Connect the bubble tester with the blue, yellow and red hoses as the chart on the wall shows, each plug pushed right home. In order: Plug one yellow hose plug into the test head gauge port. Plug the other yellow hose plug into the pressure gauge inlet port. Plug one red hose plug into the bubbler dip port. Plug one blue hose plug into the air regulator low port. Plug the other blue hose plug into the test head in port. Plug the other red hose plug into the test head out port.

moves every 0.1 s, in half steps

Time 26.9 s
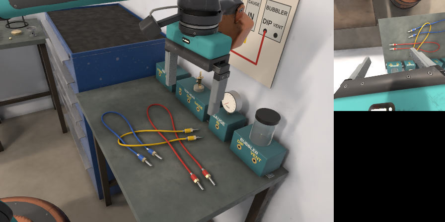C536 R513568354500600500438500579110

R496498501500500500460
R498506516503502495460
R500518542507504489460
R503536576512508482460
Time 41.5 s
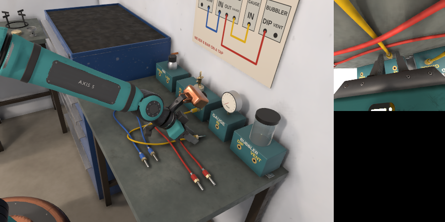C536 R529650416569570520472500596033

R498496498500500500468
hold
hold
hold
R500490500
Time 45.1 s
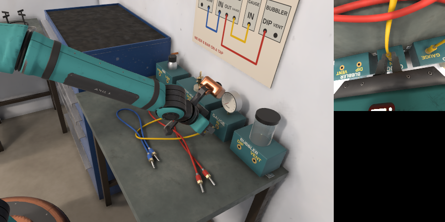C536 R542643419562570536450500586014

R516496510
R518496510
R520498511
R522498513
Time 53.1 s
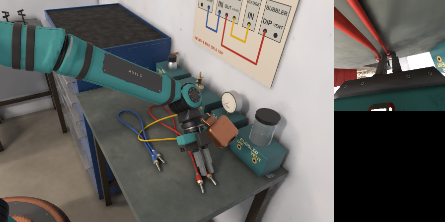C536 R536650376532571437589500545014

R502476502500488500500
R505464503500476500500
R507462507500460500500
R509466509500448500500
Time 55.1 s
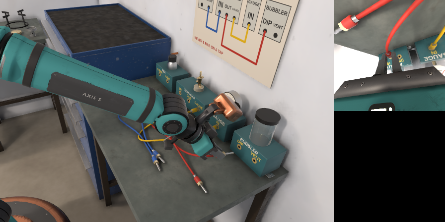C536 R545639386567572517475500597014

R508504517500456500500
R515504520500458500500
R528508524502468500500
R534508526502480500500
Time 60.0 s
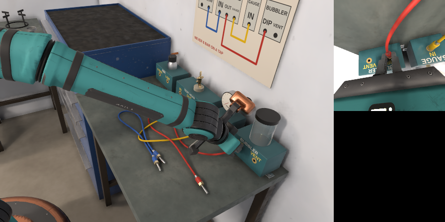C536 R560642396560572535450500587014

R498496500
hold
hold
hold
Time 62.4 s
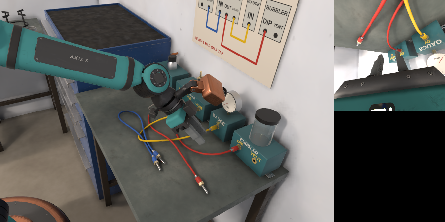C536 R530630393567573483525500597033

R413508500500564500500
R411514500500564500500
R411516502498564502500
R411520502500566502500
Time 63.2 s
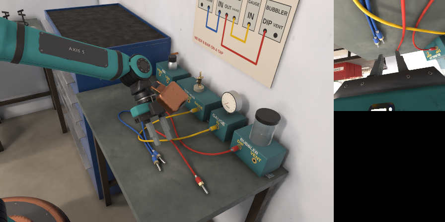C536 R501636393538573443584498554033

R436522503499546504500
R458512502499530504500
R478506501
hold
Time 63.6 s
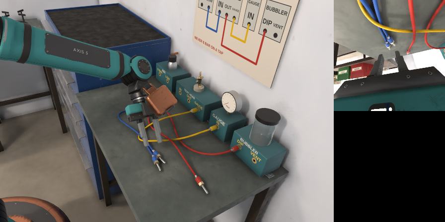C536 R494638393527573437592500540033

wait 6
R498498498
hold
hold
R505506479502500498492
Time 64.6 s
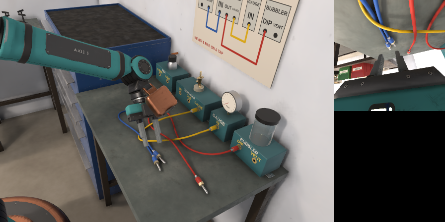C536 R494639393527573437592500539033

R511514460
R516522443
R518524441500498500500
R515532449
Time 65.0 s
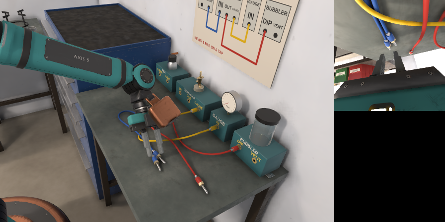C536 R497642386527573437592500539025

R511538462
R507538477
R503532490
R498520498
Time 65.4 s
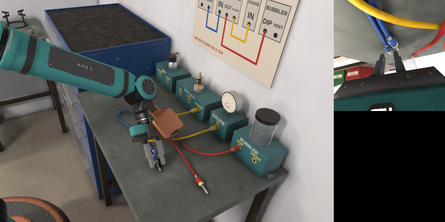C536 R498648381527573437592500540025

R495510505
R492502513
R489500522
R486498530
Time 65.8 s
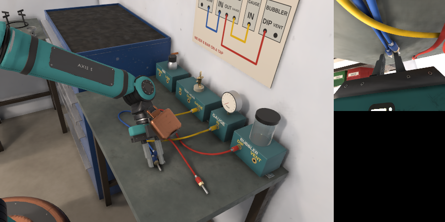C536 R498650383528573437592500540025

R486498530
hold
R495498507
hold
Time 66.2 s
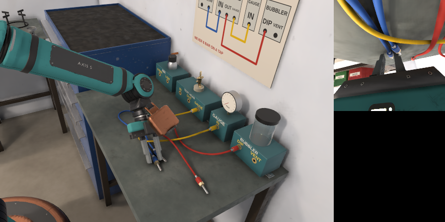C536 R496650386528573437592500540025

R498500498
hold
hold
hold
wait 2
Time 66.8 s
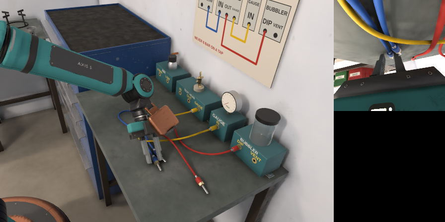C536 R496650386528573437592500540025

R498498500500500500476
hold
hold
hold
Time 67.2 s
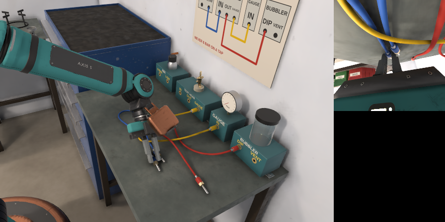C536 R496650386528573437592500540014

R499490494
R499472482
R500454460
R499442432
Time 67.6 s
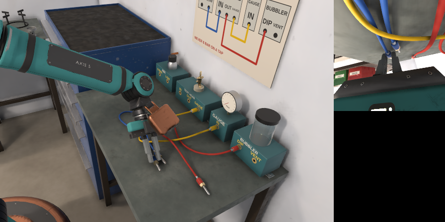C536 R496648385528573437592500540014

R492430410500498500500
R480414400500494500500
R464398402500488500500
R451388410500484498500
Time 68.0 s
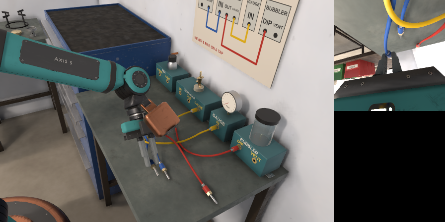C536 R494634369529574439590500543014

R439382424498478498500
R431380441498472498500
R426398478498462500500
R428430532500450500500
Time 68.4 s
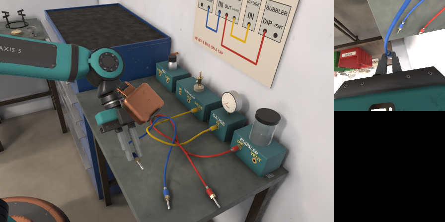C536 R485617358537573442584500554014

R433470584500444500500
R442504621500442500500
R451524640502442500500
R456534648502442500500
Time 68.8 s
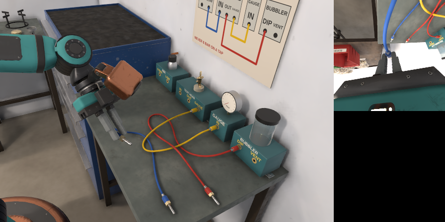C536 R473613375555572458561501579014

R461538653502444502500
R467540654502444502500
R475540657502446502500
R482540658504446501500
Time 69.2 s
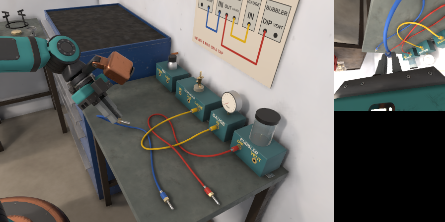C536 R468618396564572474536501593014

R486538661504448501500
R490538661504448501500
R494538662502448502500
R498538660502450502500
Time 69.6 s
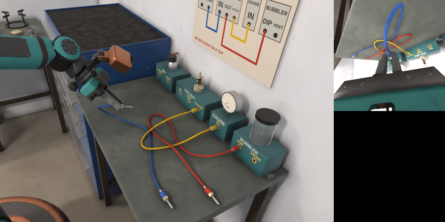C536 R466624423568573494508501600014

R508536660502452500500
R522534656502454500500
R538532654502458500500
R553532648502462502500
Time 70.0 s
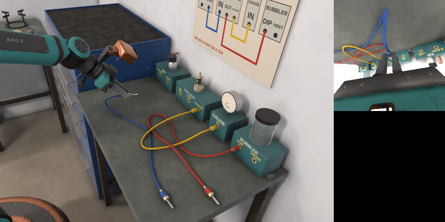C536 R468630449567573513480501598014

R564530642502464502500
R572528639502466502500
R577528635502470500500
R583532630502474500500
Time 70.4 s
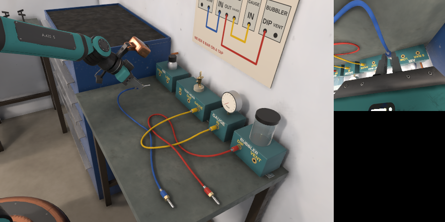C536 R478635473563574526461501592014

R582536610502480500500
R576534582502486500500
R558526551
R534514526
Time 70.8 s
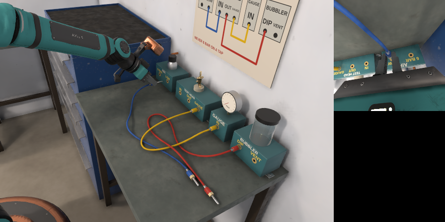C536 R491641490559573533451501587014

hold
hold
hold
hold
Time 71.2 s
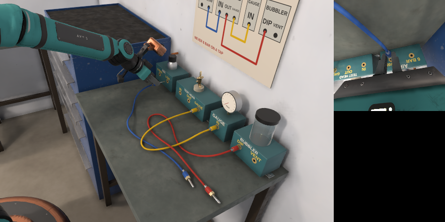C536 R494642493559573534450500587014

hold
hold
hold
hold
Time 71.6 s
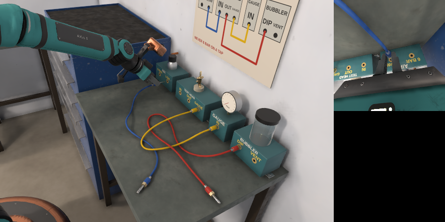C536 R494642493559573534450500587014

hold
hold
hold
R502496500
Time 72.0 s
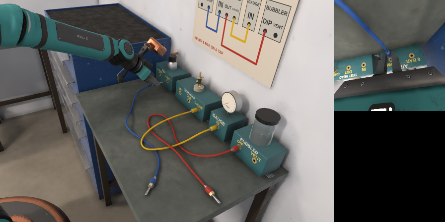C536 R494642493559573534450500587014

R508496499
R512496500
R512498502
R513498504
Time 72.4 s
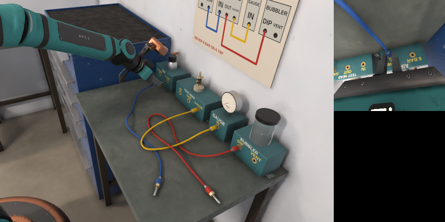C536 R495642493559573534450500587014

R511498505
R513496504502500500500
R511496505
R513496506502500498500
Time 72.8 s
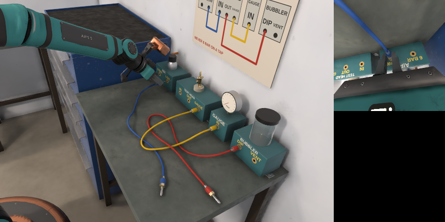C536 R497642494559573534450500587014

R513496506502500498500
R513496506
R513496506502500498500
R515496508
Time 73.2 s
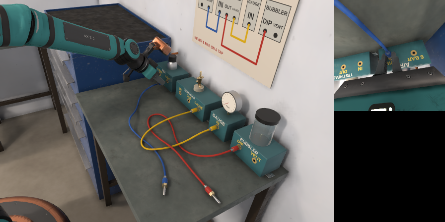C536 R499642495559573535450500587014

R515496508
R515496506
R517496508
R519496509
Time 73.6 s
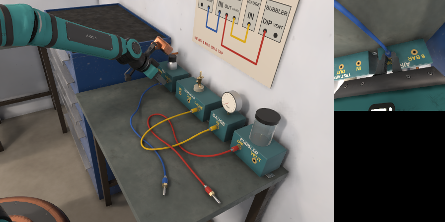C536 R501642496559573534450500587014

R522496511
R517496508
R513496504
hold
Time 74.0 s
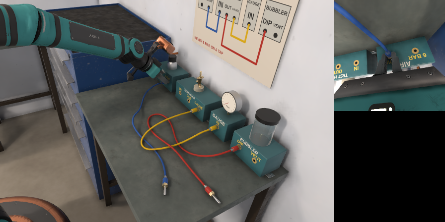C536 R503642497559573534450500587014

hold
hold
R502496500
R497496496
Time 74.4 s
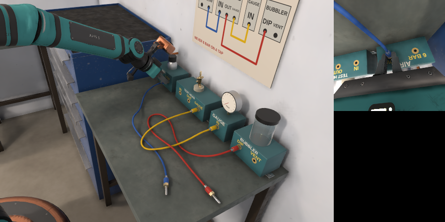C536 R503642497559573534450500587014

R495496495
hold
hold
hold
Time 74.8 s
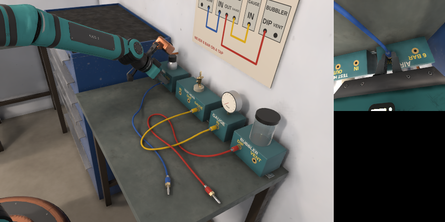C536 R503642497560572535450500586014

hold
hold
hold
hold
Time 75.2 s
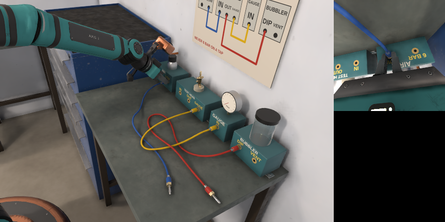C536 R503642497560572535450500586014

hold
hold
hold
R500496498
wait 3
R500498498500500500519
hold
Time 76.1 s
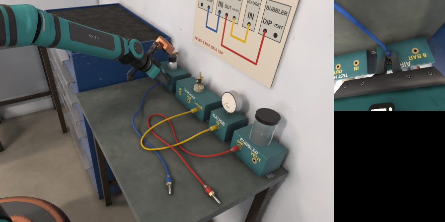C536 R503642497560572535450500586017

hold
hold
R497496496
R488478486500504500500
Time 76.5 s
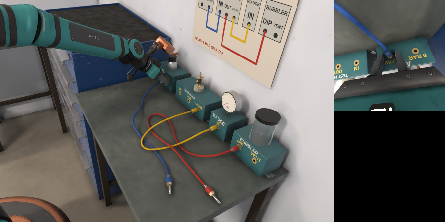C536 R503642497560572535450500586033

R478454471500510500500
R475438439500526500500
R481436406500542500500
R493450378500556502500
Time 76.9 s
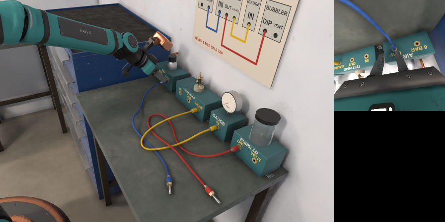C536 R500635491563572530457500590033

R501464365500562502500
R508478357498564502500
R510486357498564500500
R512490355498566500500
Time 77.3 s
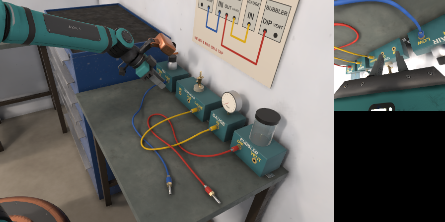C536 R501630467568573505495499600033

R512494355498566500500
R512498355498566502500
R510500357498566502500
R508504357498566502500
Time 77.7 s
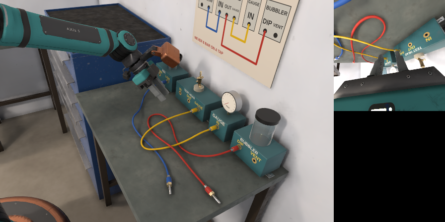C536 R503629443565574480531499595033

R508508357498566500500
R508512357498566502500
R507514360498564502500
R505516360498564502500
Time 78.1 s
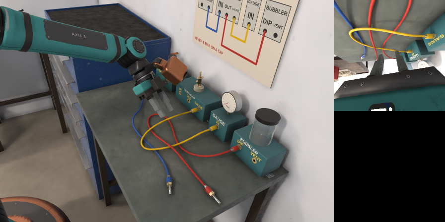C536 R505631420552574458564499577033

R505518362498566500500
R505520362498566500500
R503524364500566502500
R502524367500564502500
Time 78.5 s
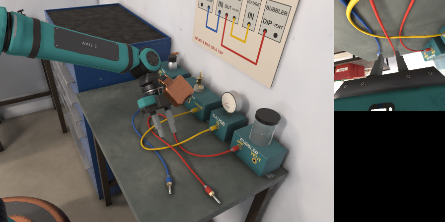C536 R506634397533575442587499549033

R502524368500564502500
R502520385498556500500
R501516407498546500500
R500510441498530500500
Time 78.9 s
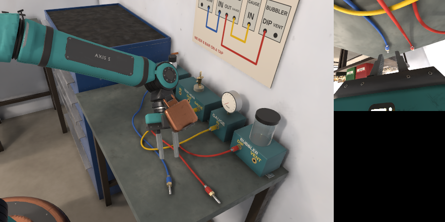C536 R507638378512575435598499518033

R500504470
R498500488
R497498496
hold
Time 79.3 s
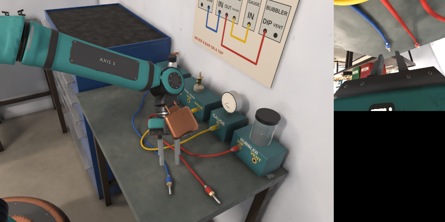C536 R507639374508575434599500511033

hold
R498498500
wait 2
R498510486500502500500
R498524474
R499538466
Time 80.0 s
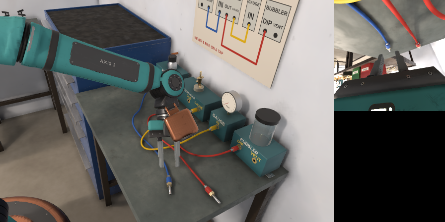C536 R507641372507575434599500510033

R500542468500502500500
R499538476
R500532484
R499524492
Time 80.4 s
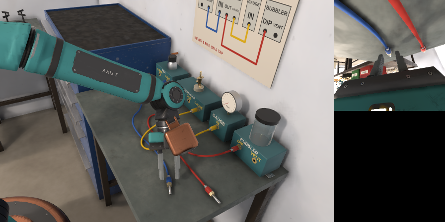C536 R507648368506575434600500510033

R499516494
R498508498
hold
hold
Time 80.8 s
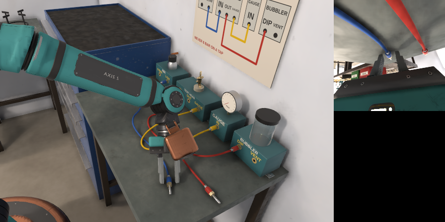C536 R507650367506575434600500510033

R498498500
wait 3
R498498500500500500468
hold
hold
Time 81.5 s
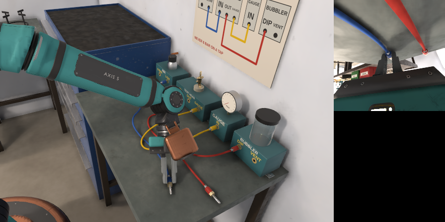C536 R507650367506575434600500510014

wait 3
R494486501500498500500
R486468504500492500500
R473452510500480500500
R458446520500466500500
